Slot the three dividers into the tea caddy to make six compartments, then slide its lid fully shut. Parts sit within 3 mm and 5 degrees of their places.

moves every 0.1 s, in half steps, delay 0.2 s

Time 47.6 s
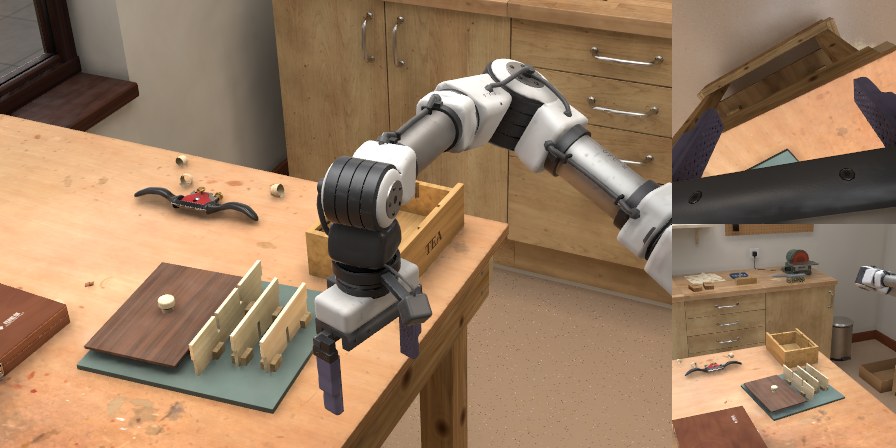C532 R499695486499600500430500428110e545653562

hold
B503498500
B512493500
B525485500
B536478499
B545473499
B550470500
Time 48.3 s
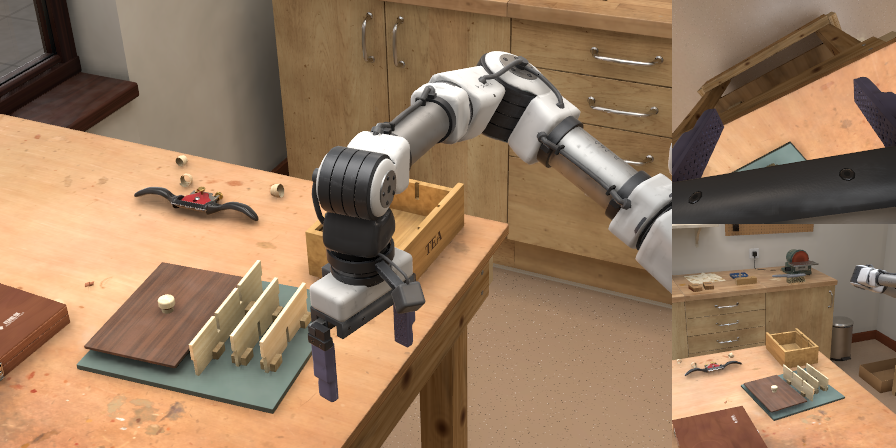C532 R497695496499600500430500428110e543653573

B552469500
B550470499
B546472499
B539477500
B529483500
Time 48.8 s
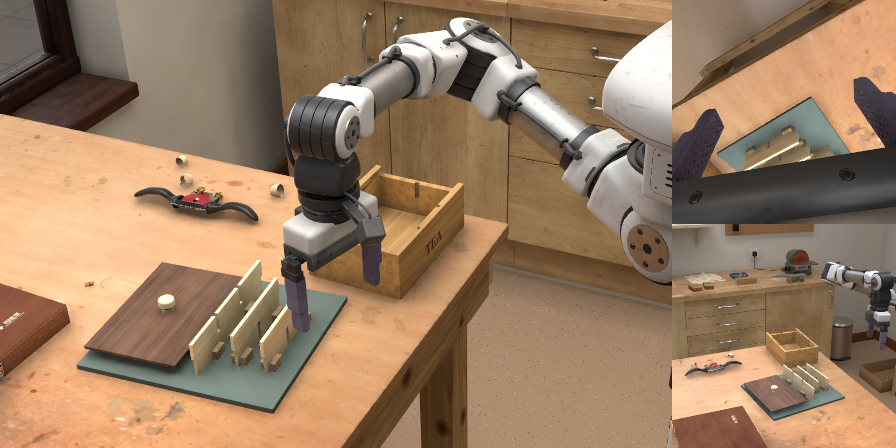C532 R489695525499600500430500428110e536653598

B517490500
hold
hold
hold
hold
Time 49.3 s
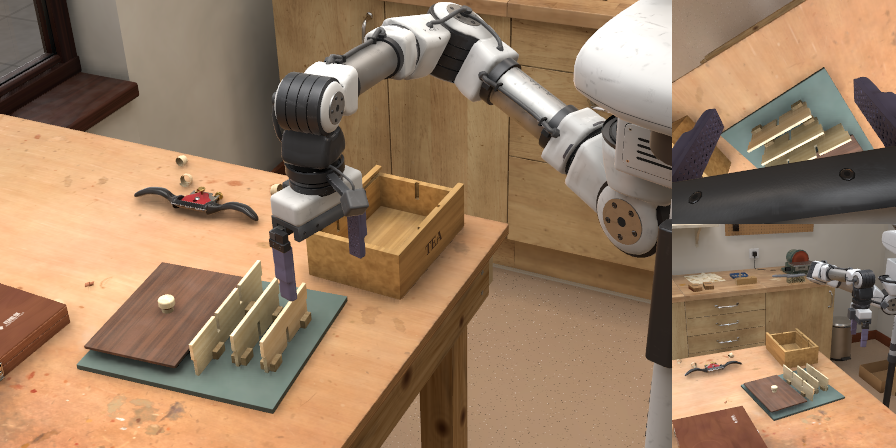C532 R486695537499600500430500428110e532653614

hold
hold
hold
R486510518500478500460
R469520539500452500460
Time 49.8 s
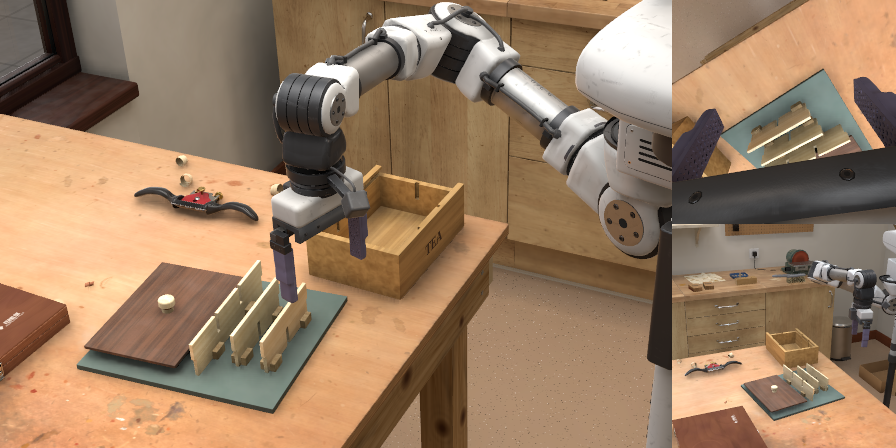C532 R486695536499600500430500428110e532653613

R459526551500436500460
R455526555500428500500e500546518
R455528557500424500460e510516514
R452528559500424500460e512506512
R452528559500424500460e506522512
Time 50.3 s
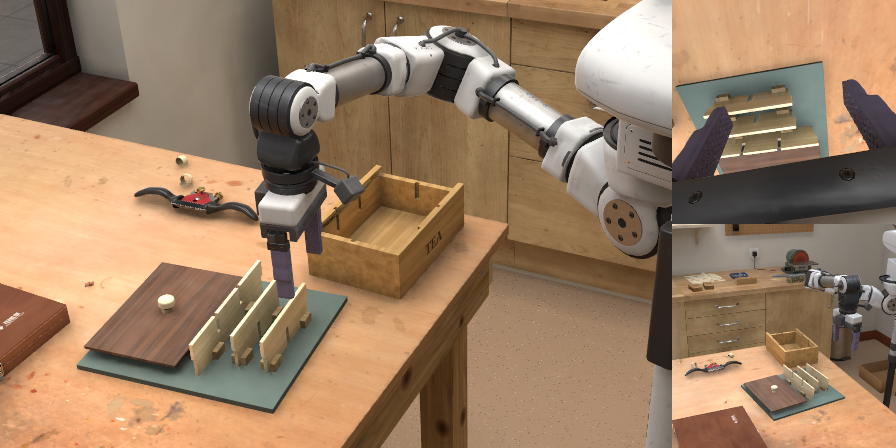C532 R477701548500600500475500403086e532663617

R452530559500422500460e498538510
R452530559500422500466e502514506
R455528557500422502500e502500502
R455526557500422502500e502512504
R455528557500422502500e494526502
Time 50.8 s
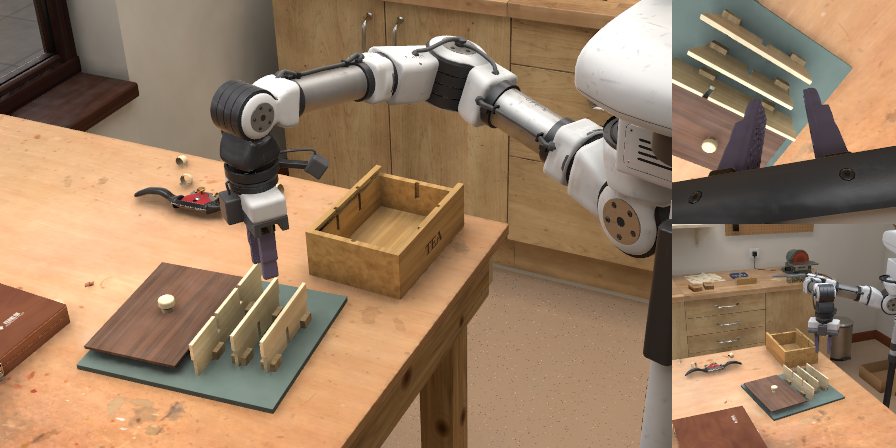C532 R464709564501600499545499411028e533668620

R455530557500426500500e490526498
R457526553500434500500e490522496
R467520539500456502500e490518496
R477514527502480502500e496508498
R488508514
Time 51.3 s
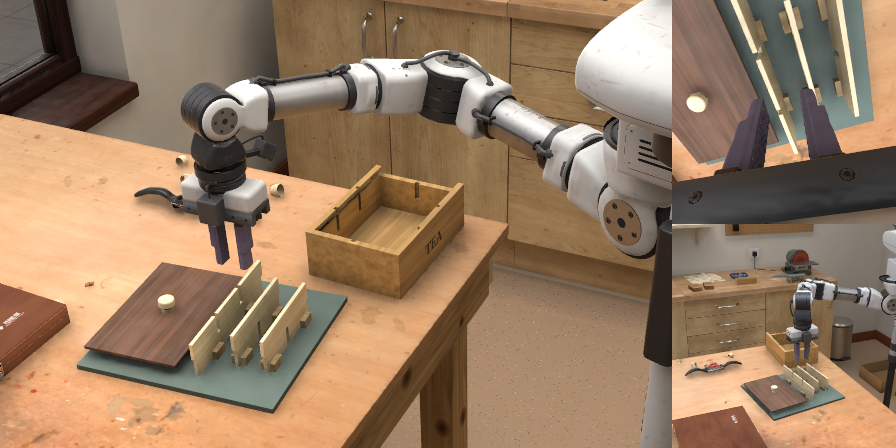C532 R451716580500600499591499459028e531674619

R496502504
R500500500500500500500
hold
R500502500
R496518494
R494538488
R492556486500500502500
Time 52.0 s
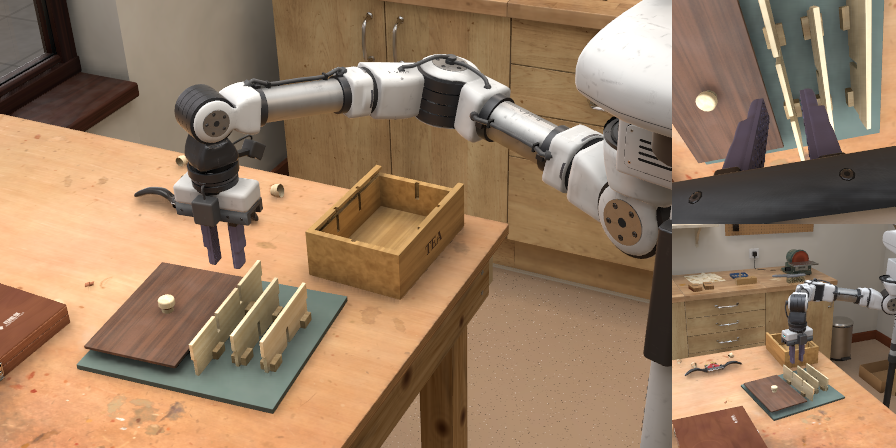C532 R449718582500600500592500462028e530675619

R492568486e496530500
R496566490
R498558494
R500544498
R500530500
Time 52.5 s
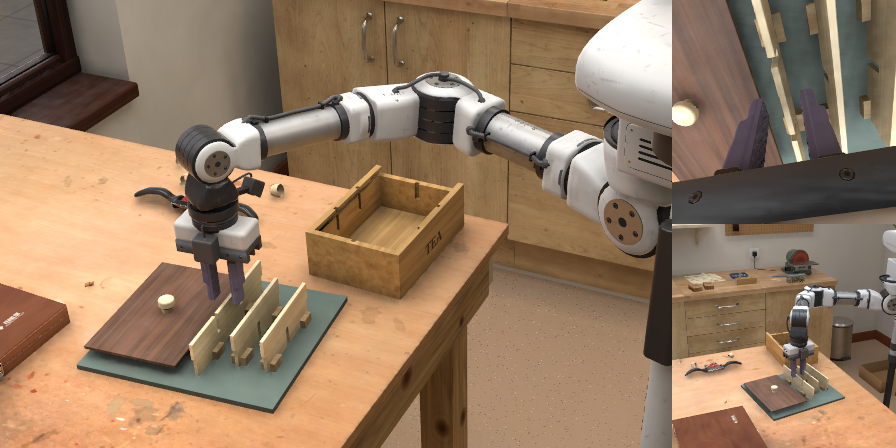C532 R448732579499600500592501462028e529681619

R500514500
hold
hold
hold
R500500500500498500472
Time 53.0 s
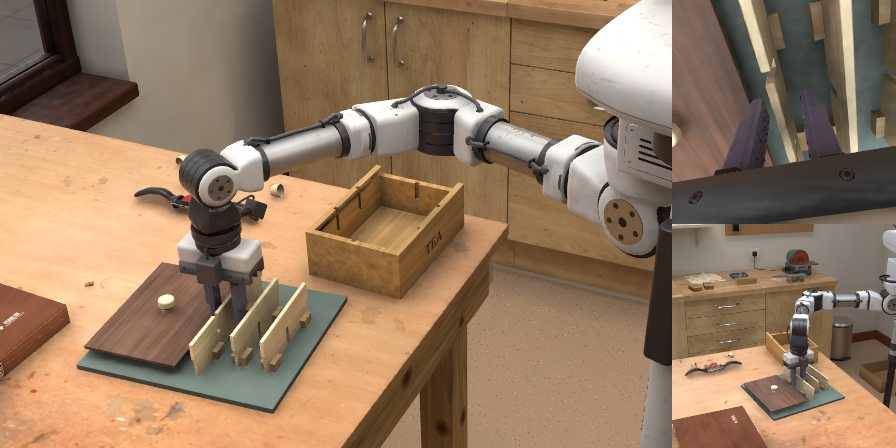C532 R447739579499600500592501462028e529686619

hold
hold
hold
hold
hold
hold
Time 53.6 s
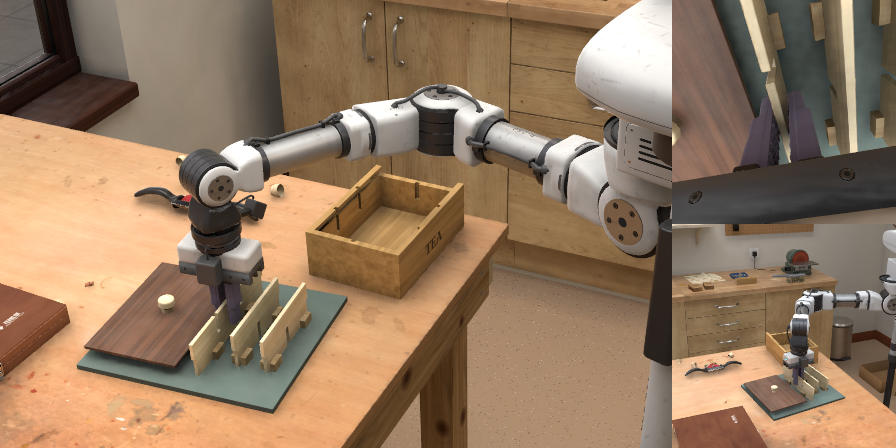C532 R447739579499600500593501462006e529686619

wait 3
R500474500
R500446502e502468500
R500420502e502454498
R502410504500502500500e500456496
R516418514e514460506
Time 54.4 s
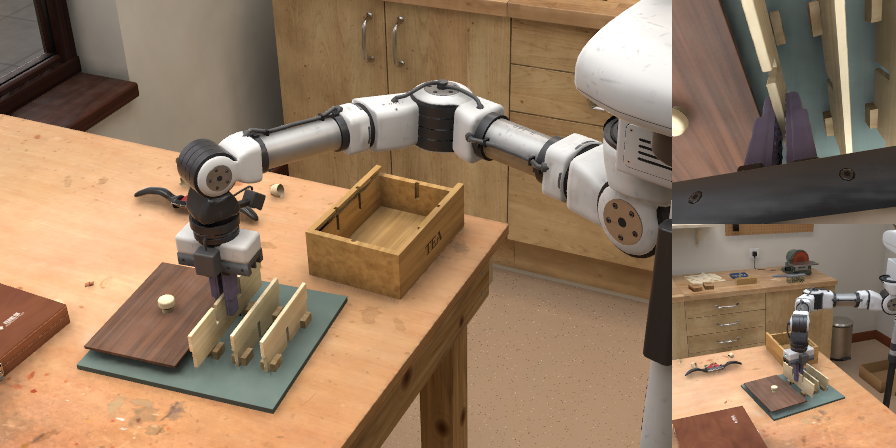C532 R448732579499600500593501462006e529680619

R533436529500502500500e529468521
R559460550500504500500e555484541
R578478568500506498500e581494556
R588492576498506498500e593500558
R588498578498506498500e595504552
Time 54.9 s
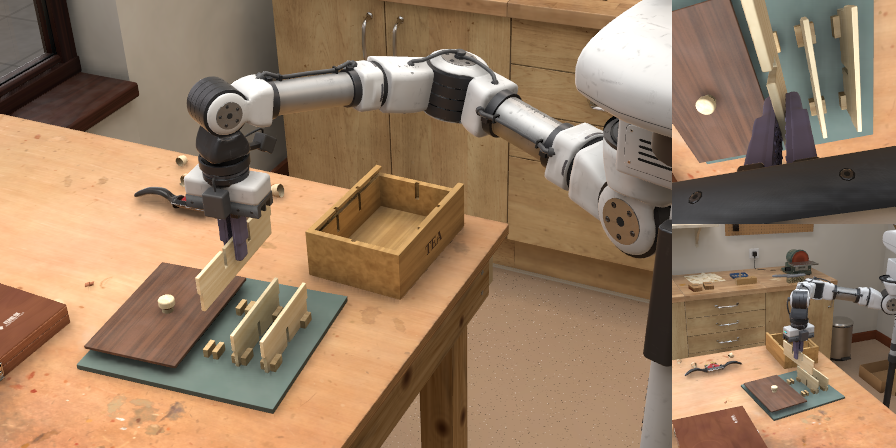C532 R457715587499600500592501460006e541673627

R590500578500508498500e601504547
R590500576500508500500e607480537
R590500576500506500500e611474529
R590498576500506498500e607490523
R588500576500506498500e600506517
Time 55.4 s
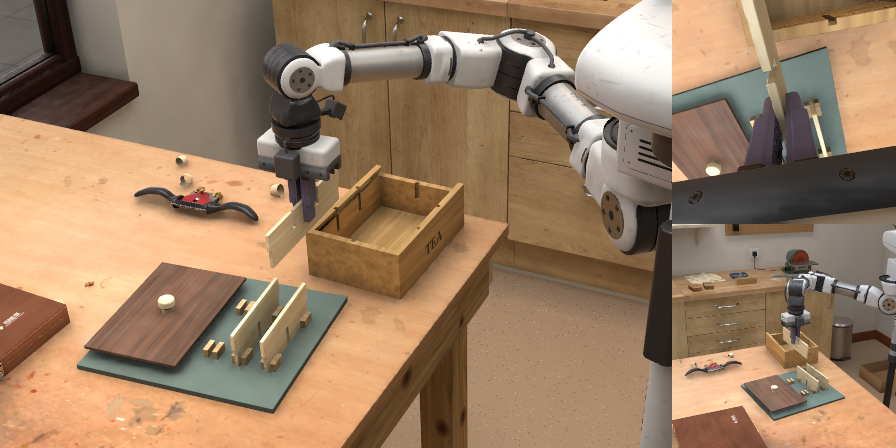C532 R479714606499600500589501455006e563672637

R582502572500506498500e594510510
R570504562e578508504
R557508547500502500500
R537516531
R520522519
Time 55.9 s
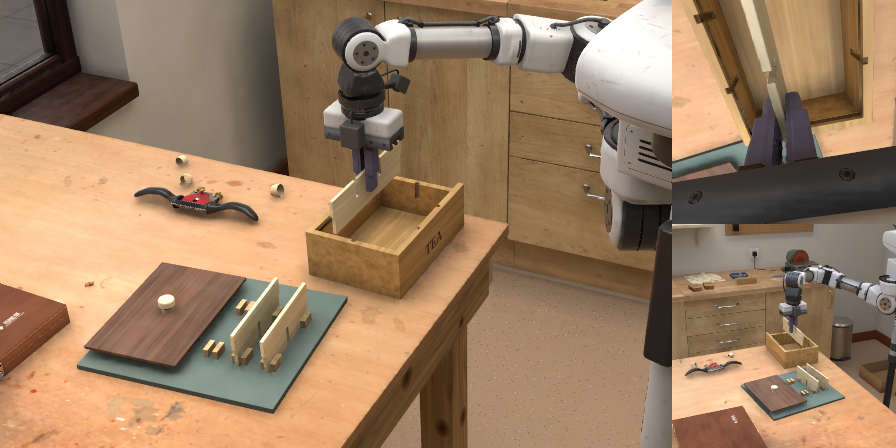C532 R503715627500600500587500450006e593673641

R508516508
hold
hold
hold
hold
R498506500
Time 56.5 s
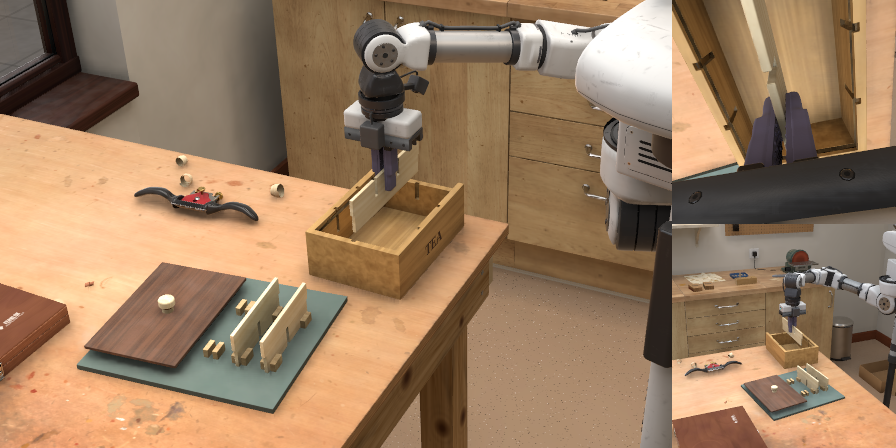C532 R507718630500600500586500450006e596675641

R498514502
R498524502502500500500
R500528502
R500530500
R500526500e502506500
R500520498
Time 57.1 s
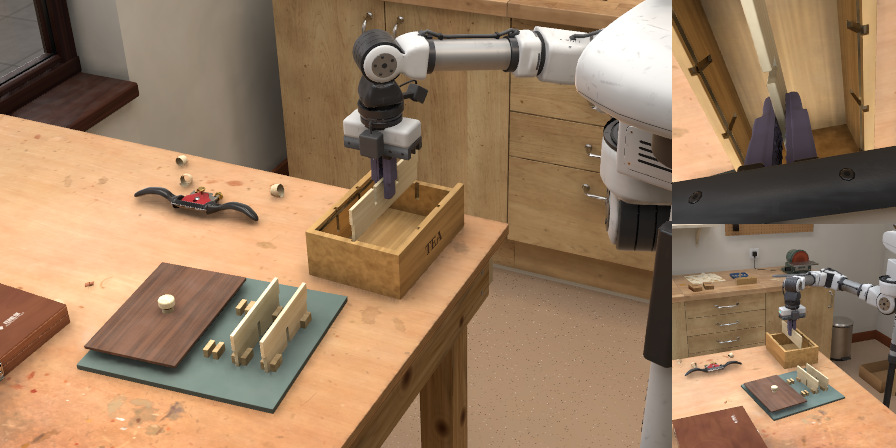C532 R507723631500600501586500450006e596678641

R502514498
R500506500
hold
hold
hold
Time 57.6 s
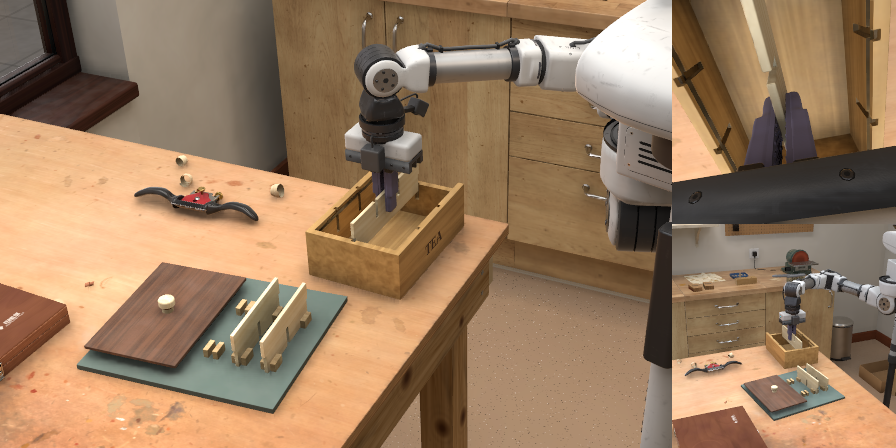C532 R507728631500600501586500450006e597680641

R500502500502500500500
R500506502504500498500
R500510502
R500514500502500498500
R502516500502500498500
R500516500502500498500
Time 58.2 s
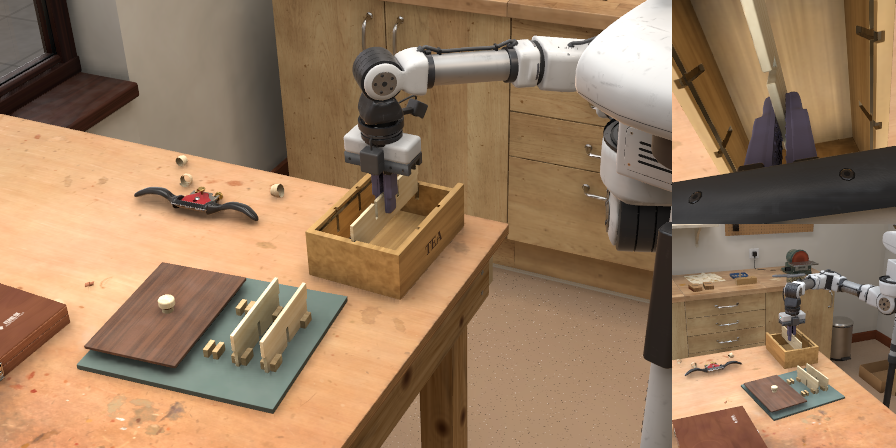C532 R507729631501600502587501450006e596680641

R498510500
R498506498498500502500
R500506498
R500508498496500502500
R500514500496500502500
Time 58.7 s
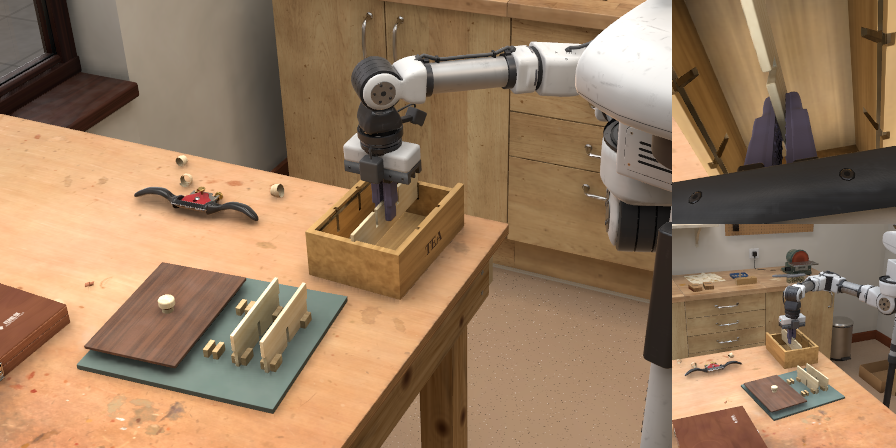C532 R507732631501600503587500450006e596681642

R500520500
R500524500
R500524500
R500520500
R500512500
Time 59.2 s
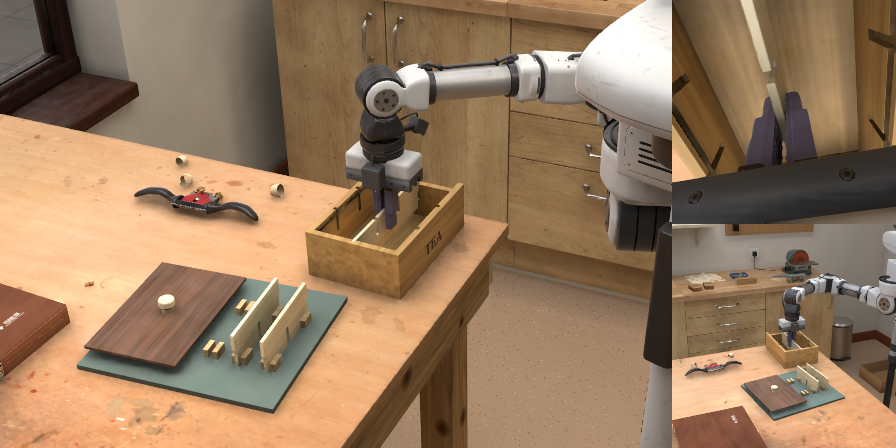C532 R507737631500600501587500450006e597685642

R500506500
hold
hold
R500502500500500500523
Re502494500
hold
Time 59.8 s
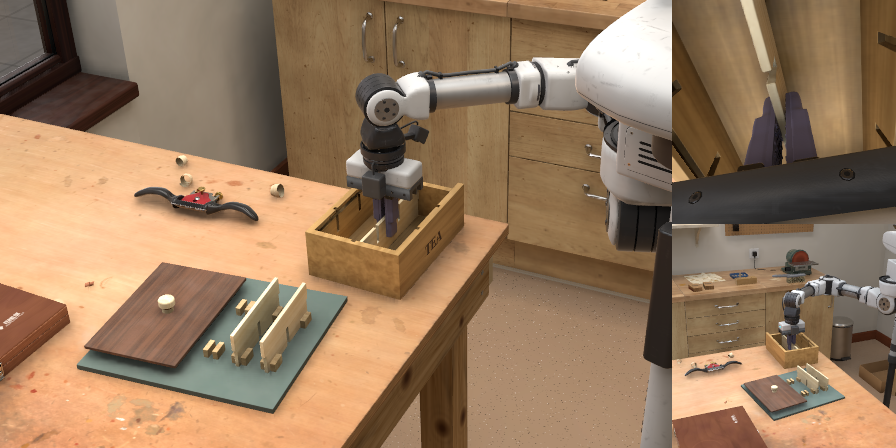C532 R507740631500600501587501450006e597687642

hold
hold
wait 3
R500476500
R500450500
R500432500
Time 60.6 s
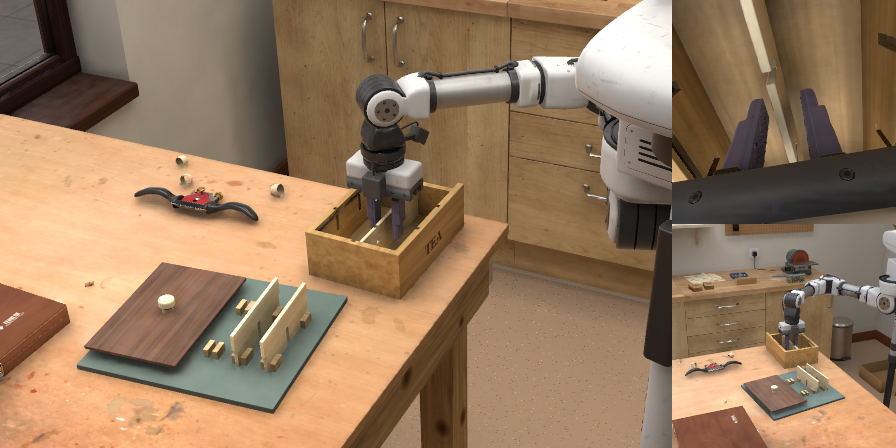C532 R507739631500600500587500450029e597685642

R496424496500498500500e490456498
R487432480
R473448461500496500500
R458470437500494500500
R444486419498494500500e424484496
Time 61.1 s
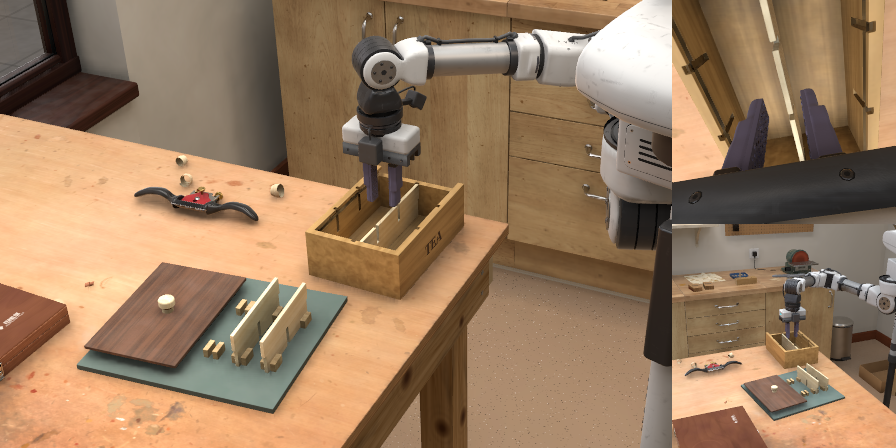C532 R505721628500600501587501451029e593676641

R438496410500494500500e420486494
R436500408500492500500e410488488
R438504406498492500500e410492484
R438504408498494500500e409494478
R440502412500494502500e413494474
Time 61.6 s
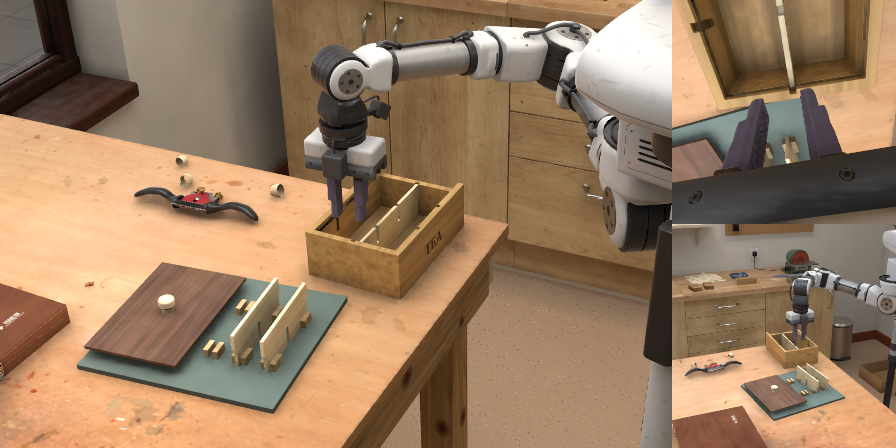C532 R489719605500600500590500457029e570672639

R444502417500494502500e417496470
R452502429500494500500e431500472
R461504443e445498475
R473502457e461494479
R481500471
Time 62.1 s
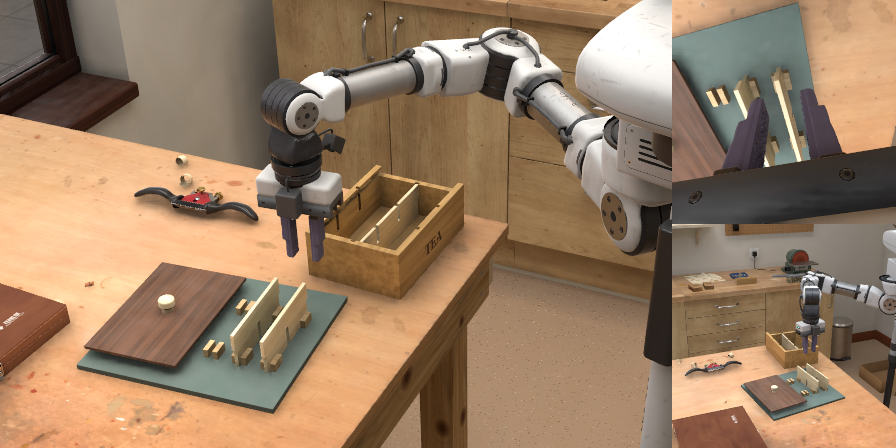C532 R475719583500600500592500462029e549671631

R490500486
hold
hold
hold
R498518494
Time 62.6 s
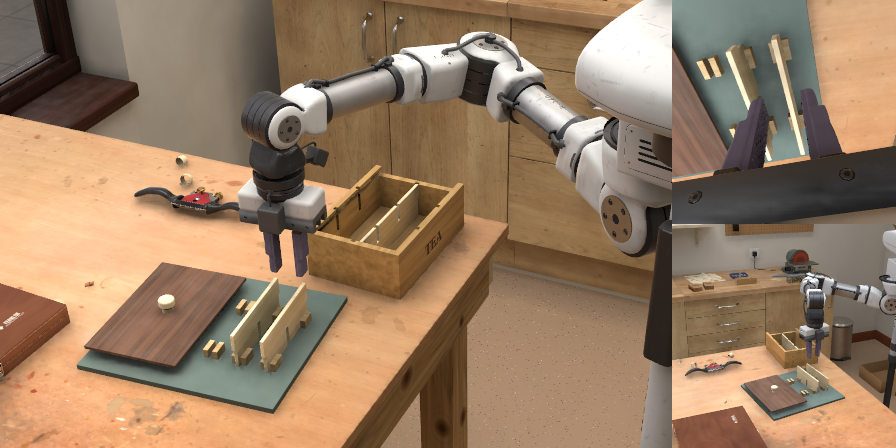C532 R471720578500600500592500462029e546671629

R494536488500498500500
R494552484
R494562486
R498560492e494526500
R500552496e500518502
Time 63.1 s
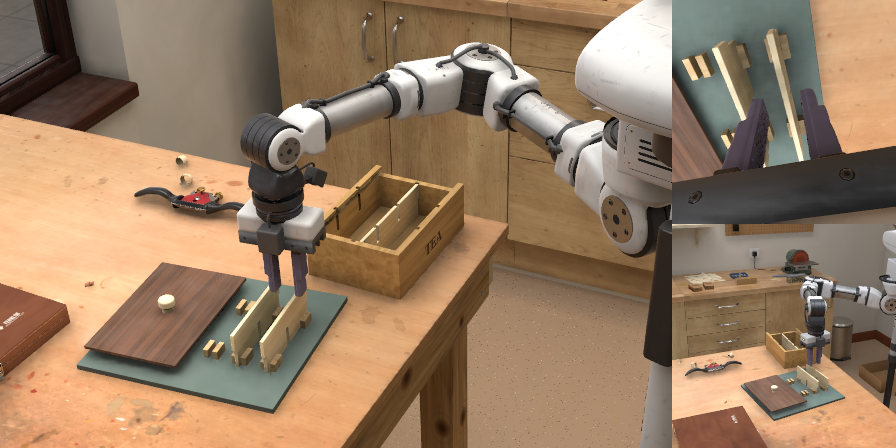C532 R470728575500600500593500463029e544675629

R500540498
R500526500
R500512500
hold
hold
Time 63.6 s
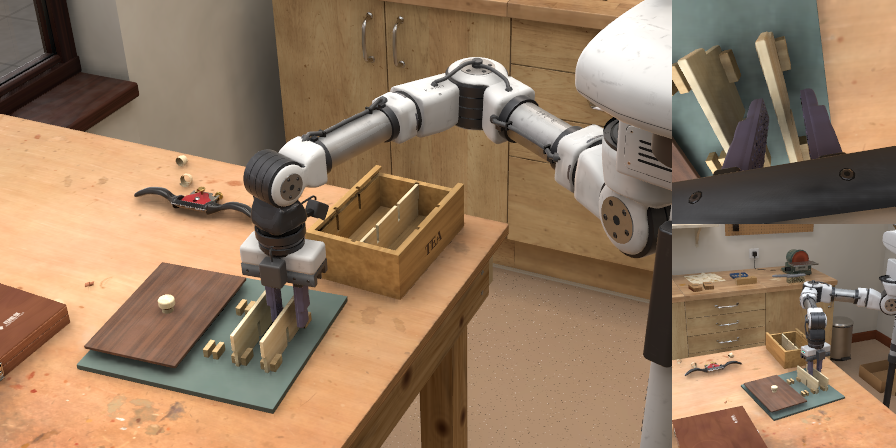C532 R470739574500600500593500462029e543681629

R500500500
R500500500500500500472
hold
hold
hold
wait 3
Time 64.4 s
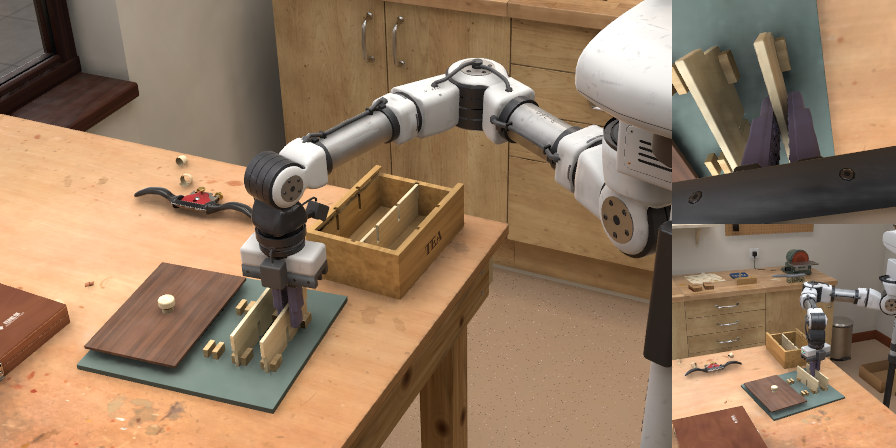C532 R470740574500600500593500462006e543681629

hold
R500476502
R500448502
R500422502e504460498
R502412502500498500500e504454496
R510420516500486500500e514464502
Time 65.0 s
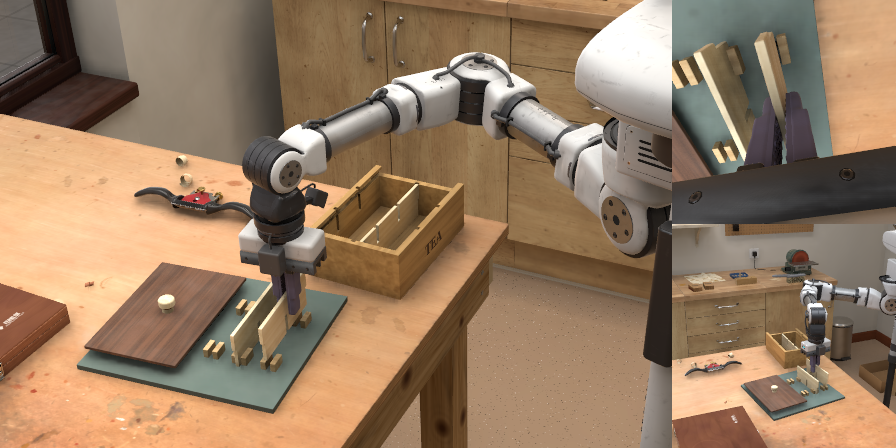C532 R470730574499600500593501462006e543676629

R519436537500472500500e534476515
R534458565500456500500e555492527
R550478585500440500500e571512536
R558492598500434498500e583520538
R557498602500432498500e591500532
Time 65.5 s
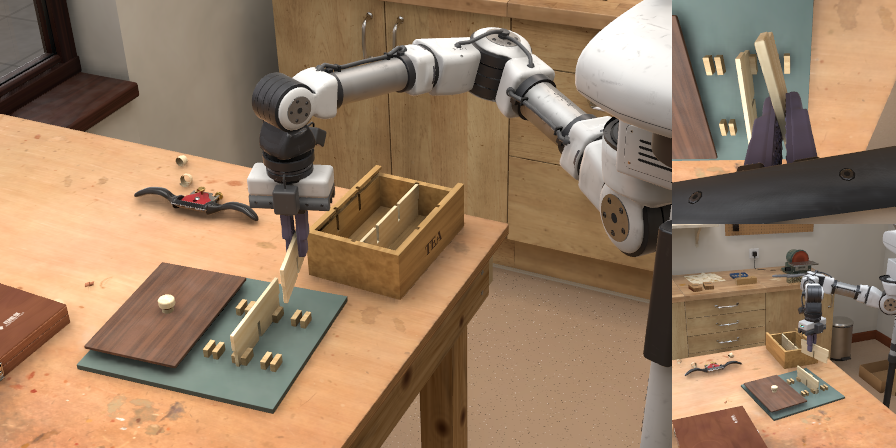C532 R476715585499600500599501488006e550670631

R557500602500430500500e593488524
R557500600500430500500e590502520
R557500600500430500500e584516516
R557500602500430500500e584494508
R556500597502432500500e580492504
